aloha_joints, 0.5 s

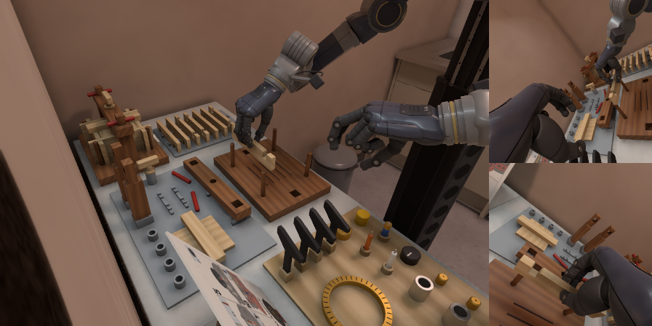R joints 23 50 -62 101 21 -84 38, 544 -48 148, 13 2 -99, 97 21 13, 7, tips 16 36 124, 24 57 126, 7 57 125, -10 43 56, -22 41 51. L joints 81 60 -68 114 94 -60 -25, 463 206 255, 33 -34 -88, -61 63 -47, 46, tips 15 -16 124, 24 -78 125, 6 -78 125, -10 -40 66, -22 -39 60. Torso joints 585. Base. Camera 788 543 549, -29 -75 -59, -93 36 0
[1.418, 1.043, -1.185, 1.992, 1.642, -1.045, -0.440, 0.48, 0.015, -0.016, 0.124, 0.024, -0.078, 0.125, 0.006, -0.078, 0.125, -0.010, -0.040, 0.066, -0.022, -0.039, 0.060, 0.408, 0.876, -1.081, 1.759, 0.358, -1.473, 0.669, 0.07, 0.016, 0.036, 0.124, 0.024, 0.057, 0.126, 0.007, 0.057, 0.125, -0.010, 0.043, 0.056, -0.022, 0.041, 0.051, 0.585, 0.000, 0.000, 0.000]

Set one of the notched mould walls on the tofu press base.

[1.418, 1.043, -1.184, 1.992, 1.642, -1.045, -0.440, 0.49, 0.015, -0.016, 0.124, 0.024, -0.077, 0.126, 0.006, -0.077, 0.125, -0.010, -0.040, 0.065, -0.021, -0.039, 0.059, 0.420, 0.824, -1.108, 1.723, 0.323, -1.426, 0.662, 0.00, 0.019, 0.057, 0.116, 0.022, 0.047, 0.122, 0.006, 0.049, 0.121, -0.010, 0.043, 0.055, -0.021, 0.041, 0.051, 0.585, 0.000, 0.000, 0.000]
